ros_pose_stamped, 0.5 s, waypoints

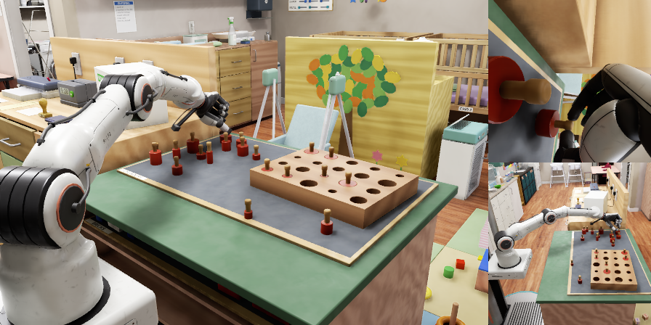R 932 413 54, 65 -35 -68, 52 85 6, 8, tips 25 45 155, 25 86 157, 9 61 105, -14 57 94, -30 56 85. Base. Camera -171 -627 494, 70 62 -35, 65 -76 -3
pose: {position: {x: 0.9322, y: 0.4131, z: 0.0545}, orientation: {x: 0.258, y: 0.879, z: -0.083, w: 0.391}}
gripper: {position: 0.0077}
thumb: {thumb_x: 0.0246, thumb_y: 0.0448, thumb_z: 0.1547}
index: {index_x: 0.0251, index_y: 0.0864, index_z: 0.1567}
middle: {middle_x: 0.0092, middle_y: 0.0613, middle_z: 0.1049}
ring: {ring_x: -0.0139, ring_y: 0.0569, ring_z: 0.0936}
little: {little_x: -0.0301, little_y: 0.0557, little_z: 0.0846}
base: {forward: 0.0000, left: 0.0000, turn_left: 0.000}

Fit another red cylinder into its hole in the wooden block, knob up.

pose: {position: {x: 0.9322, y: 0.4131, z: 0.0525}, orientation: {x: 0.261, y: 0.879, z: -0.081, w: 0.392}}
gripper: {position: 0.0000}
thumb: {thumb_x: 0.0246, thumb_y: 0.0488, thumb_z: 0.1544}
index: {index_x: 0.0262, index_y: 0.0786, index_z: 0.1568}
middle: {middle_x: 0.0091, middle_y: 0.0617, middle_z: 0.1047}
ring: {ring_x: -0.0139, ring_y: 0.0568, ring_z: 0.0935}
little: {little_x: -0.0305, little_y: 0.0558, little_z: 0.0842}
base: {forward: 0.0003, left: -0.0005, turn_left: 0.000}
